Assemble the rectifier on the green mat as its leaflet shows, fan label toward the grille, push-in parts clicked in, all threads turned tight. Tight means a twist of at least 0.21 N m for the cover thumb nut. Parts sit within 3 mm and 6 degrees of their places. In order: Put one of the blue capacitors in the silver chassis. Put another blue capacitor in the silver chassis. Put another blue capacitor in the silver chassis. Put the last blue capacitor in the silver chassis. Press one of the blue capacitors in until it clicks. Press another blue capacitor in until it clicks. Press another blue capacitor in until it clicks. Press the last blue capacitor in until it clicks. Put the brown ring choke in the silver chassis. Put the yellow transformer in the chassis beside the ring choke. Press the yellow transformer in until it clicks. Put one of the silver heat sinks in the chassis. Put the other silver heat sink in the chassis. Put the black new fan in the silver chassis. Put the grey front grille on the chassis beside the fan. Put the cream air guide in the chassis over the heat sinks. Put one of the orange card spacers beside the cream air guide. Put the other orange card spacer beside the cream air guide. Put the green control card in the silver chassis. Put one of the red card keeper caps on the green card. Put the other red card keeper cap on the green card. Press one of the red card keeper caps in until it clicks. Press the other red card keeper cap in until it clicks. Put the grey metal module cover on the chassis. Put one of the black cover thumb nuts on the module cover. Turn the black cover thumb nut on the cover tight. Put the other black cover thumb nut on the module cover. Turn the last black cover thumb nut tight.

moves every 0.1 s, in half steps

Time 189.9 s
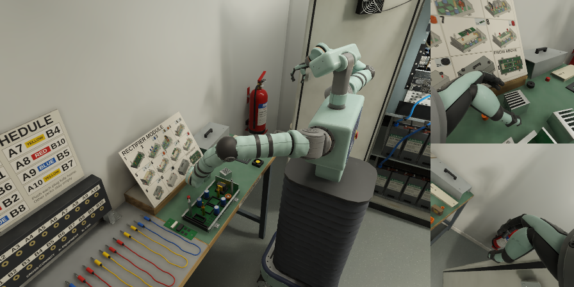C535 R612656631500600500426500567039t513514605i520564606m505565605e697642612 L472731521546570555577500436069t512502605i520419605m505420605e505646453

hold
hold
L506518505
L510538514501500502500e499542502
L512538513e500546494
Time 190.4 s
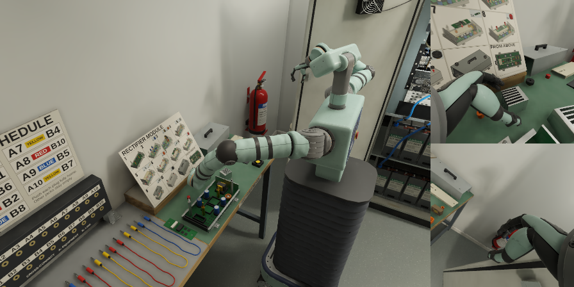C535 R612656631500600500426500567039t513514605i520564606m505565605e697642612 L473737523545571555577500436069t512502605i520419605m505420605e505650454

L509528510e502536493
L506514505e501522498
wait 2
L501498498
Lt500498500i500504500m500502500
Lt500496500i500506500m500505500
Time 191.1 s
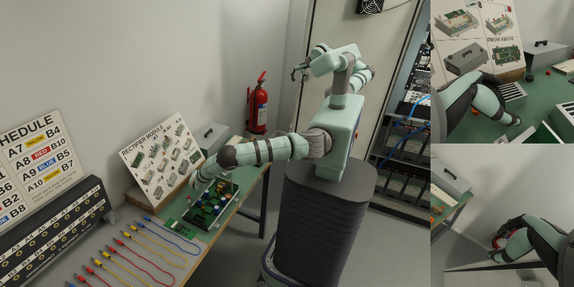C535 R612656631500600500426500567039t513514605i520564606m505565605e697642613 L474740524545571555577500436068t512501605i520420605m505420605e506655452

Li500506500
Lt500497500i500506500m500505500
Lt500497500i500506500m500505500
Lt500497500i500506500m500505500
Lt500497500i500506500m500505500
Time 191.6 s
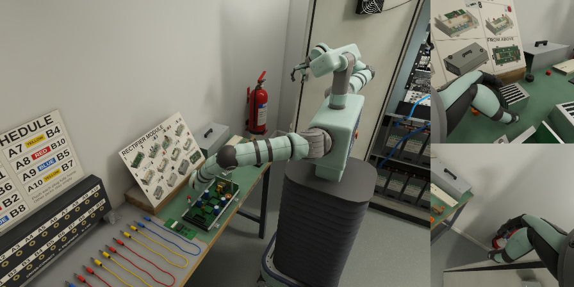C535 R612656631500600500426500567039t513514605i520564606m505565605e697642612 L474740524545571555577500436055t512496605i520430605m505428605e506655452

Lt500497500i500505500m500505500
Lt500497500i500505500m500505500
Lt500497500i500505500m500505500
Lt500496500i500505500m500505500
Lt500496500i500500501m500505500
